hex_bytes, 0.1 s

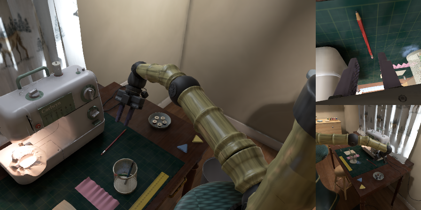R -96 730 763, -30 79 -53, 87 0 -49, 32. Camera 812, 5 64 77, 100 -7 0

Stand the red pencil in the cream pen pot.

847803898800800800B66
